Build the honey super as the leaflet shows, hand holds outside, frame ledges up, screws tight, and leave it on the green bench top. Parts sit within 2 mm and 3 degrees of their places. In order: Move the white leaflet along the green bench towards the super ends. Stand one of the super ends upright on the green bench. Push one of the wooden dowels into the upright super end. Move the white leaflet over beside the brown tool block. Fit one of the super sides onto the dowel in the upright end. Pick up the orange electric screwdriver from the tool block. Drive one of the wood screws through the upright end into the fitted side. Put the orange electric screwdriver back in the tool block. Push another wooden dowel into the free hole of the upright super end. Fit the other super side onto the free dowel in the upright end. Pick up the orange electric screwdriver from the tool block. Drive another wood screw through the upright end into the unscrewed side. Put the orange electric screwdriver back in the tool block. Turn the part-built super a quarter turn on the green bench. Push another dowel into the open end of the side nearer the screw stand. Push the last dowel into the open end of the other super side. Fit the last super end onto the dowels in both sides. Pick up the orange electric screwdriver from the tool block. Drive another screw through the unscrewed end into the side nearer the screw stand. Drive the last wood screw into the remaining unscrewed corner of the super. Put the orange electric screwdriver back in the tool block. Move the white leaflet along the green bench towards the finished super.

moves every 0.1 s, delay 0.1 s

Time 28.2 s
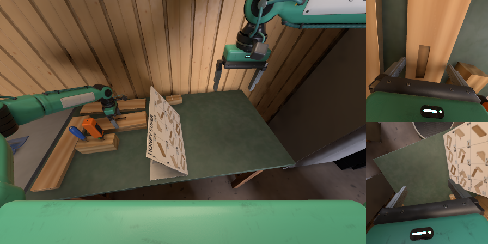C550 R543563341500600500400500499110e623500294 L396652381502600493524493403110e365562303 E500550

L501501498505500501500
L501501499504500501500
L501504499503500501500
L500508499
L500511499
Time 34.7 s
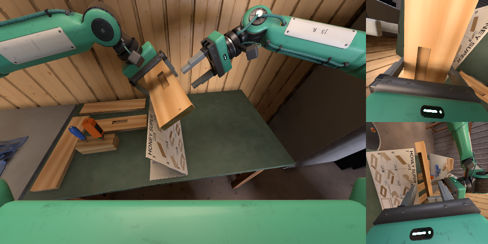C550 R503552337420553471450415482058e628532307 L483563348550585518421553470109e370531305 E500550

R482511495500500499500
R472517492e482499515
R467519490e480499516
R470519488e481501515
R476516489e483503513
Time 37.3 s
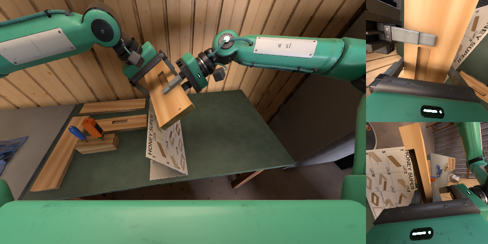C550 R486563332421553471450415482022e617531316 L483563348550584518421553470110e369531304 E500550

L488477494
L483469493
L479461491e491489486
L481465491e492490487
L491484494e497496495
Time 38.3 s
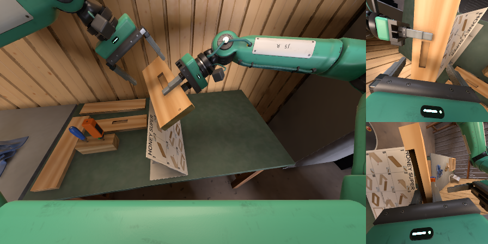C550 R486564332421554470449416483022e617531316 L474548344550585519421553470110e365528297 E500550

hold
hold
R512504503496504497500
R524510507491508492500
R530512509489511490500
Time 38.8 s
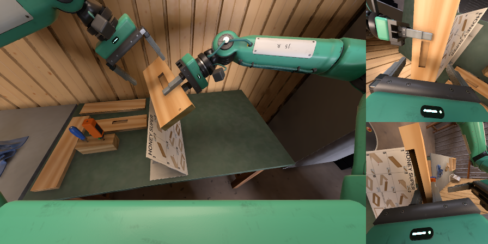C550 R488565333422555471447417486022e618531315 L474548344550584519421553470110e365528298 E500550

R530510509489511491500e512493488
R529511509489511491500e512493488
R529512509490511490500e510494489
R529512509490511490500e510493489
R529511509490511491500
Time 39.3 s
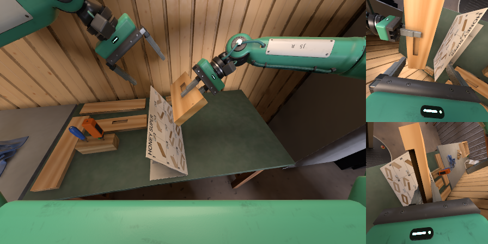C550 R504572338428564473431430520022e626526307 L474547344550585519421553470110e365528298 E500550

R529511509490512491500
R529512509491512490500
R528511509491512490500
R528511509491513491500e505494492
R528511508491513491500e505494492
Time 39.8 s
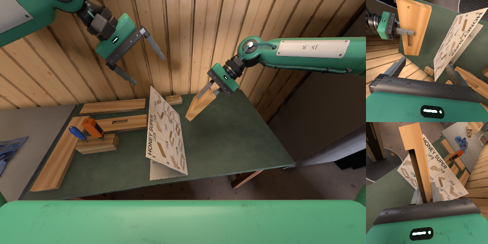C550 R518579343434571475428448545022e630524303 L474548344550585519421553470110e364528298 E500550

R529510509492513491500e504495493
R529510509492513491500e504494493
R529511509492514491500
R529511509492514490500
R529510509492514490500e504501496
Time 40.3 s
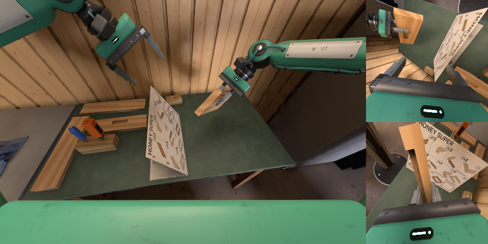C550 R535586349441578479437472573022e633521298 L474548345550585519421553470110e364528298 E500550

R529510509492514491500e506507496
R529511509493514491500e507511497
R528511509493514491500e507511497
R529511509493515491500e505507498
R528511509494516492500e506509497
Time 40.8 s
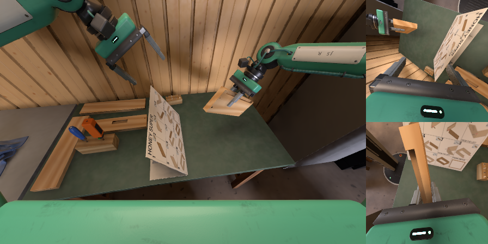C550 R550593355449584481456494590022e637525295 L474547344550585519421553470110e364527298 E500550

R528510508494516492500e505509498
R529511508494516491500e504507498
R529510509494515491500e504509499
R529511509494516491500
R528511509495516492500e503509500
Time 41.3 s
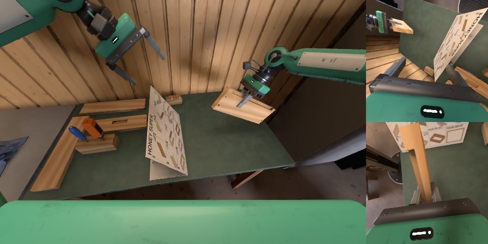C550 R564599359457589484482509598022e640529293 L474547344550585519421553470110e364528298 E500550

R528510509495517492500e503510500
R529510509495517492500
R529510509496516492500
R528511509496516491500e500505502
R527511508496517491500e501509502
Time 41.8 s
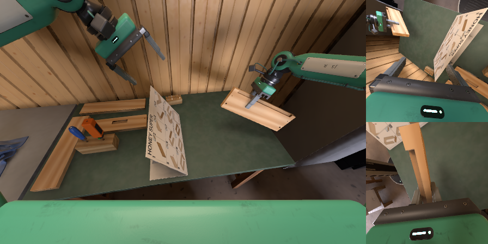C550 R579605365465593487514519597022e642532291 L474547344550585519421553470110e364528298 E500550

R527511508496517492500e500506502
R528511509497517493500
R529511509497518492500e499506504
R529511508497518492500e500510504
R528512508498518492500
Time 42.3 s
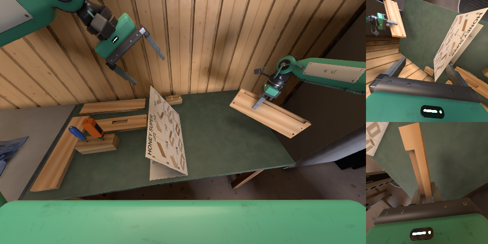C550 R594613370474596491547521586022e643536291 L474547344550585519421553470110e364528298 E500550

R527512509498517493500
R527512508498518493500
R527512508498518493500e498509505
R527512508499518493500e499513505
R528514508499518493500e497510507
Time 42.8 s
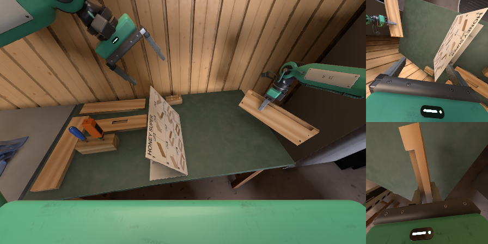C550 R609620375483598494575516565022e644540292 L474548344550585519421553470110e364528298 E500550

R527514508499518493500e494503509
R526514508499518493500e493503510
R525514508500518493500e494507510
R524515507500518494500e496513508
R523517507501517494500e496515508
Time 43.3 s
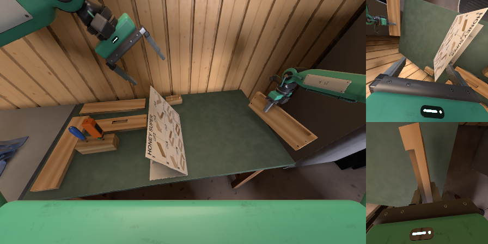C550 R624629380493600498593507535022e643543294 L474547344550585519421553470110e364528298 E500550

R519523505501514495500
R512527503500510496500
R505528501
R500525499
R499517498
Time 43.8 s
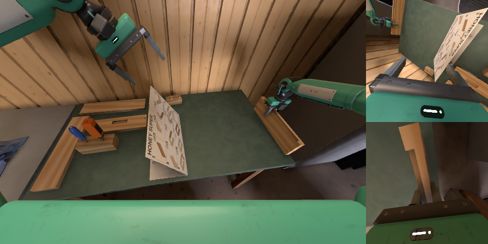C550 R633645383500600500599500514022e640552298 L474547344550585519421553470110e364528297 E500550

R499508498
R499504498
R499503498
hold
hold
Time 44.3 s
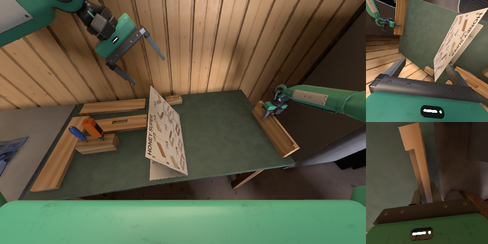C550 R633650383500600500599500514022e640554299 L474547344550585519421553470110e364528298 E500550

hold
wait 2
R499499499
R499501499
hold
hold
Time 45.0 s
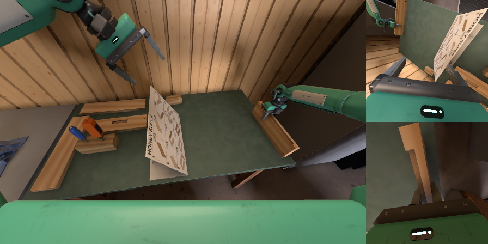C550 R632651383500600499599500514022e639555299 L474547344550585519421553470110e364528298 E500550

R499498499501501500500
hold
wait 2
R500500499501500500526
hold
L499499499
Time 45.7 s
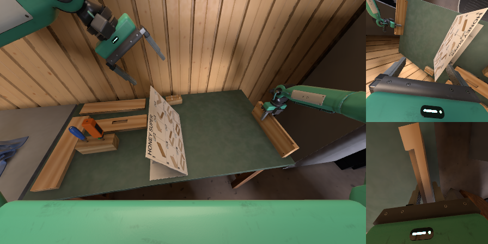C550 R633651383500600499599500514041e639555300 L474547344550585519421553470110e364528298 E500550

hold
hold
hold
R499491499
R499478499
R499469498
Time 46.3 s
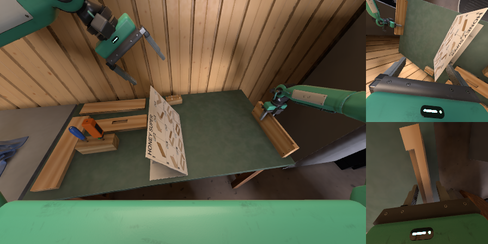C550 R633648383500600500599500514048e640553298 L474547345550585519421553470110e364528298 E500550

R499465498
R499465499e501484497
R499464499
R499461499
R499456498
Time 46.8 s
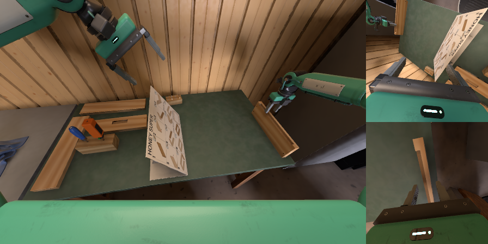C550 R633629383500600500599500514048e643545294 L474548345550585519421553470110e364528298 E500550

R499464499
R499481499
hold
hold
hold
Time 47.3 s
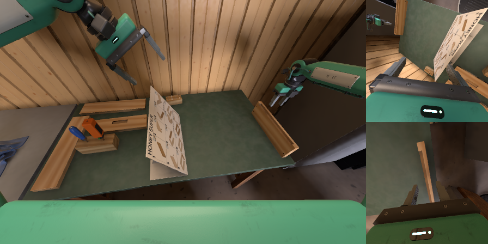C550 R632620384500600500599500514048e643542293 L474548345550585519421553470110e364528298 E500550

B502497499
B508490496
B517479491
R503502501 B526469486
L506501503499500501500 B532460483
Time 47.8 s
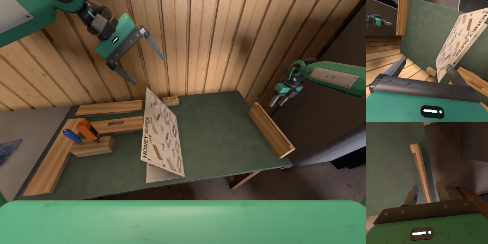C549 R633619384501600500599499514048e645542295 L474547345551584519421554471110e366528299 E500550

B537454481
B539451479
B538452479
B535456481
B530462484
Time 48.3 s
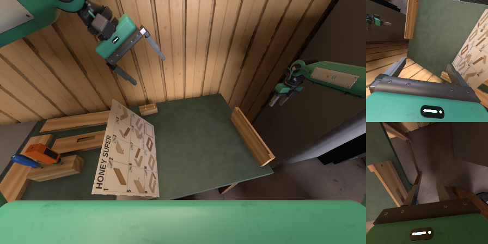C550 R632620383500600499599500514048e643542292 L474548344550585518420553470110e364527297 E500550

B524470487
B516480491
hold
hold
hold
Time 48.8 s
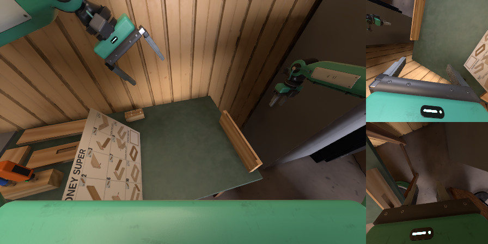C550 R632620383500600499599500514048e642542292 L473548344550585518421553470110e363528297 E500550

hold
hold
hold
hold
hold
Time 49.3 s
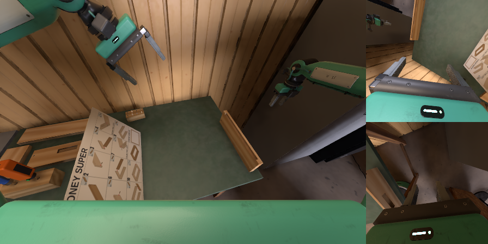C550 R632620383500600499599500514048e643542293 L474548345550585518421553470110e364528298 E500550

hold
hold
hold
L492514509498495505491
L484528518496490510474
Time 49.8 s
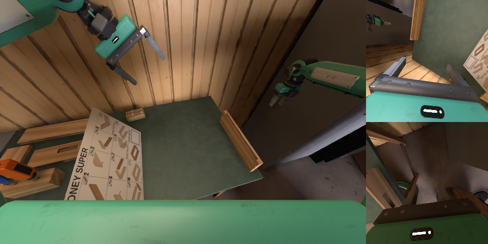C550 R633620384500600500599500514048e643542293 L473548345549585518420552470110e364528298 E500550

L480533522495488512500
L480533522495488513491e510498510
L479533523496487513500e511497510
L479531523497487513492e511499511
L480531523498487513500e512501513
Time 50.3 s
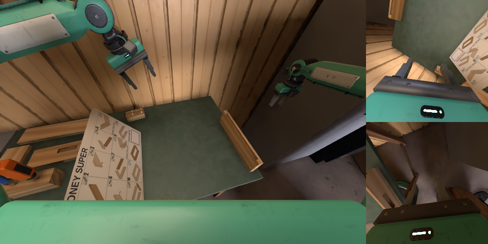C550 R632620383500600500599500514048e643542293 L462567359522596519421529446067e369527303 E500550

L480531523499487513491e514501514
L479532523499487513500e515501514
L479530523499487512483
L479530523500486513500
L479530523501487513491
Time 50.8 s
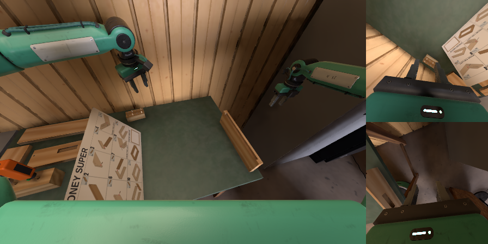C550 R632620383500600500599500514048e643542293 L453583371498598518431511429041e375528308 E500550

L479530522501487513500
L480530522502487512492
L480530522503487513500e522506517
L480531523503487513500e525507518
L480531522503488513500
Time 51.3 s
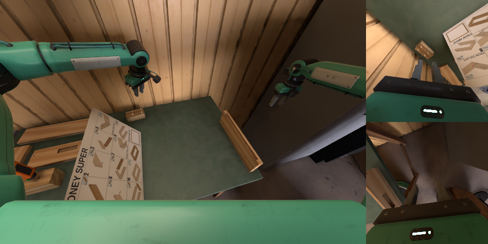C550 R633620383500600500599500514048e643542293 L442600383470594517449499414024e384532316 E500550

L481531521504488513500
L481531520505488513500
L482532519505488513500
L483532518505489513500
L484533518506489513500e533523516
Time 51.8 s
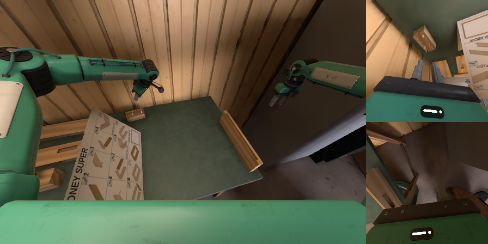C550 R632620383500600500599500514048e643542293 L432618396444582513472496404024e400542327 E500550

L485535516507490513500
L488536513506491511500
L492537506504495507500
L496533501
L498523499
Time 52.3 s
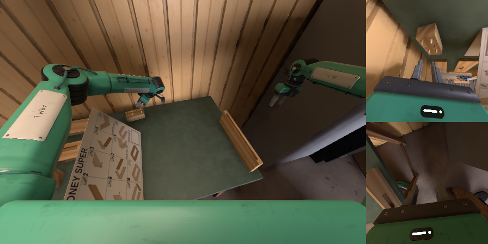C550 R632620383500600500599500514048e643542292 L427635401430571511485500401024e411553331 E500550

L499511499500500500500
L500503499
hold
hold
hold
hold
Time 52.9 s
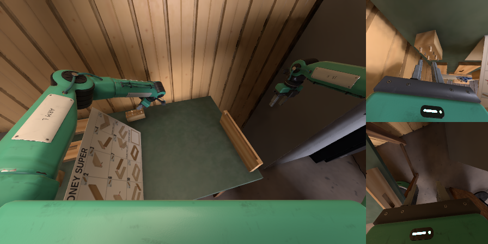C550 R632620383500600500599500514048e643542293 L427640402430570511485500401024e412557332 E500550

hold
L500508497500500500495
L501515496500500500494e508509501
L501518497
L501514498
L499513498
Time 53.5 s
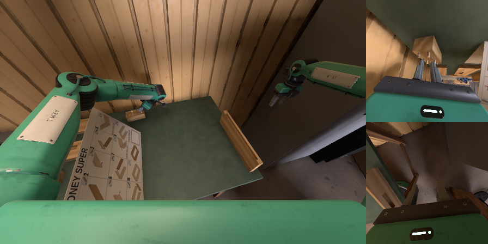C550 R632620383500600500599500514048e643542293 L427646401430570511485500401018e415561332 E500550

L499511499
L499506499
hold
hold
L499499498501500499482
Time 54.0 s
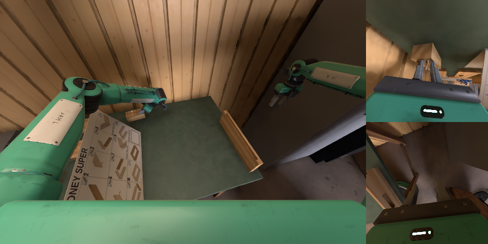C550 R632620383500600500599500514048e643542293 L427650401430570510485500401018e415563332 E500550

hold
L499499499500500500500
hold
hold
hold
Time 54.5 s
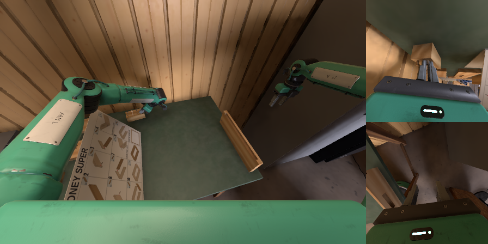C550 R632620383500600500599500514048e643542293 L427650401430571511485500401006e415563332 E500550

hold
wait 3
R478497496500499500500 L499489499
R456496494500498500500 L500479499
R445494493500497500500 L504472498501500497500
R447492493500497500500 L510473497502500494500
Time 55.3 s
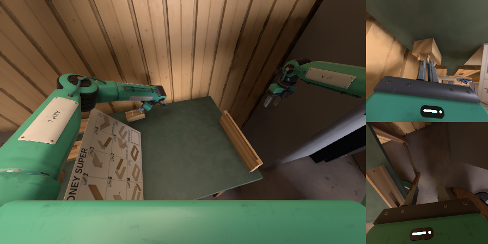C550 R621620382500600500599500516048e642541293 L428645401430571511485500401006e414561332 E500550

R447492493500497500500e489492512 L525479496503499490500e497485501
R448493493500497500503e487491514 L538486495504498485500e501490500
R448494493500497500500e485492516 L544491494504498483500e500495500
R447494493500497500500e484494517 L545494494504498482500e499500500
R447497493500497501500e482496519 L545497493504498482500e500503500
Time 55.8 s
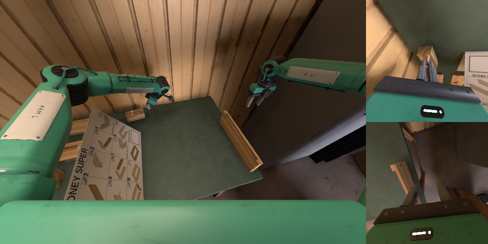C550 R591616378501600500598499522051e636536300 L448636399451586515489511401006e410553331 E500550

R448503493500497501500e480499521 L545498493504498481500e501505501
R453513493e480504521 L546500493503497481500e502507501
R459523494500498500500e479508522 L547500493503497481500
R476531496e484511517 L547501493503497482500
R490532498e490515512 L547501494503497482500
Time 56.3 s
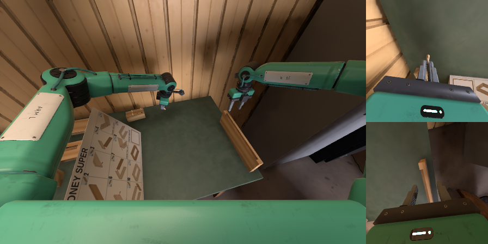C550 R569625376500600500597500526051e627538309 L473636395481596519499519402006e411556331 E500550

R499520499 L547502493502497482500
L547502493501498481500
R500499498 L546502493501498481500
L545503493501497481500e508517501
R499499499 L546504493500497481500
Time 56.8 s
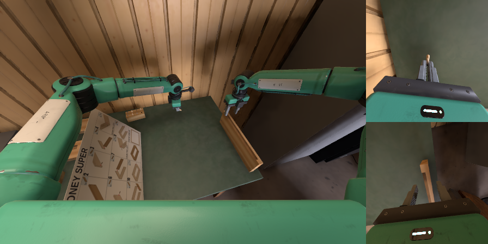C550 R569631375500600500597500526051e627540310 L495637393509597520509520402006e413562332 E500550

L546504494500497482500
L547505494500497482500
L546506493499498481500
L545506493499498481500e514525498
L545507494499498481500e516525497
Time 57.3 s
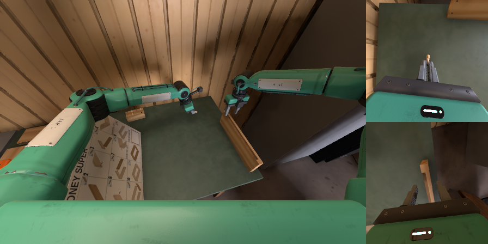C550 R569631376500600500597500526051e626540310 L520640390540590520520513403006e418573331 E500550

L545508495498498481500e519528496
L544511495498498482500
L541514496498498484500
L536518498498499487500
L528523501499499492500
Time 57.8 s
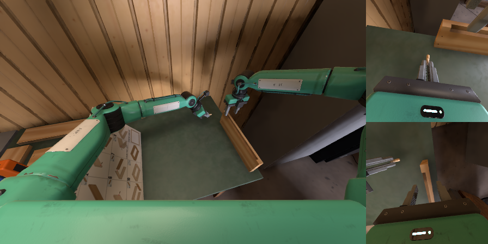C550 R569631376500600500597500526051e626540310 L545647388566573518526501403006e431590328 E500550

L521526502
L512520501
L505510500
L500502500
hold
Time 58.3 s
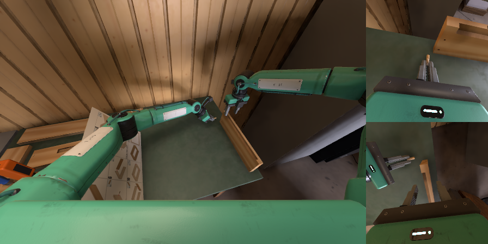C550 R569631376500600500597500526051e626540310 L551656389568571519526500404006e439596326 E500550

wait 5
L498498499
hold
hold
hold
R500511499
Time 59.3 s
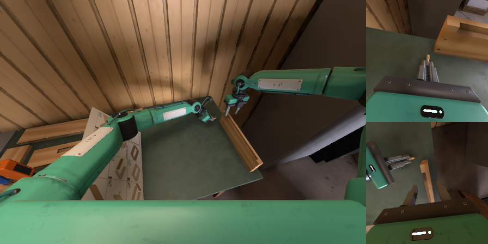C550 R569631376500600500597500526051e626540310 L551656389568571519526500404006e439596326 E500550

R501523499
R500528499
R500528500
R499527499
R499526498
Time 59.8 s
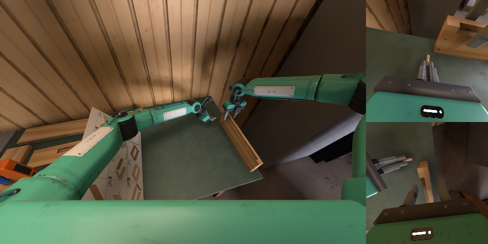C550 R569643376500600499597500526051e625548313 L551656389568571519526500404006e439596326 E500550

R499516499
hold
hold
R499498498501500500460
R499498499500500500460
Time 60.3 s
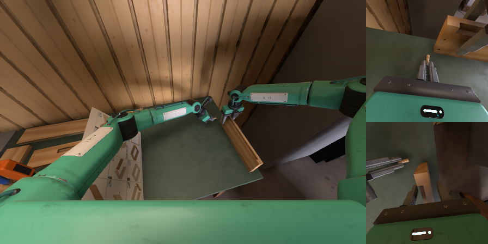C550 R569649376500600500597500526051e624550313 L551656389568571519526500404006e439596326 E500550

R499499499500500500460
hold
hold
hold
R499498499500500500471
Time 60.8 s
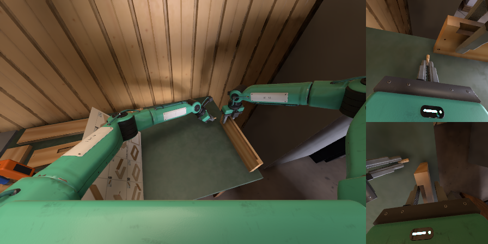C550 R569649375500600500597500526029e624550313 L551656389568571519526500404006e439596326 E500550

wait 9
R499497500
hold
hold
hold
L505499493
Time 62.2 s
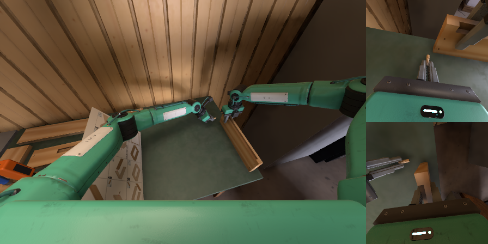C550 R569649376500600500597500526022e624550313 L551656389568571519526500404006e439596326 E500550

L511500488
L514500486e510499500
L513500487e509498500
L510499492
L507499496
